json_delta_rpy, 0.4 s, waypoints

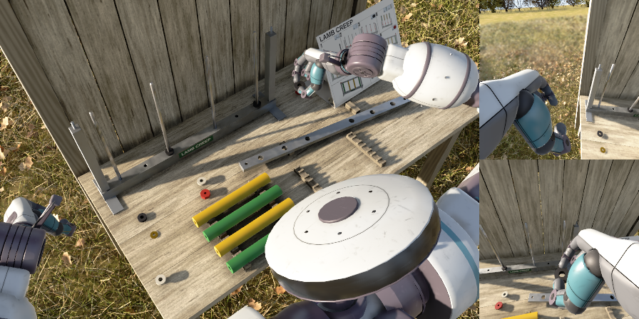R 637 -359 433, 20 43 -88, 91 -42 0, 13, tips 24 34 133, 26 80 135, 9 56 78. L 638 363 434, 19 -42 -89, -91 -41 0, 25, tips 24 -27 133, 25 -90 135, 9 -54 92. Base. Camera -44 285 1326, 51 -32 -80, -57 -82 -4

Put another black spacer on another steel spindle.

{"right": {"position": {"x": 129.0, "y": 44.6, "z": -4.8}, "rotation": {"roll": 2.7, "pitch": -2.0, "yaw": -22.5}, "grip": 0.00, "thumb": {"thumb_x": 0.1, "thumb_y": 5.9, "thumb_z": -2.0}, "index": {"index_x": 0.4, "index_y": -5.2, "index_z": -2.1}, "middle": {"middle_x": 0.0, "middle_y": 0.0, "middle_z": -0.1}}, "left": {"position": {"x": -0.1, "y": -1.2, "z": 0.4}, "rotation": {"roll": 0.1, "pitch": 0.0, "yaw": 0.0}, "thumb": {"thumb_x": 0.1, "thumb_y": -0.1, "thumb_z": 0.0}, "index": {"index_x": 0.0, "index_y": 0.0, "index_z": -0.1}, "middle": {"middle_x": 0.0, "middle_y": 0.0, "middle_z": -0.3}}, "base": {"forward": 0.0, "left": -0.4, "turn_left": 0.0}}
